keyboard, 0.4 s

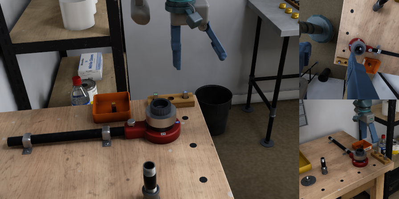R 55 382 727, -1 100 -1, -100 -1 -2, 90. Camera 594, -3 55 83, 100 5 0

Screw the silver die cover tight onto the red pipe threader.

> d13 r7 w1
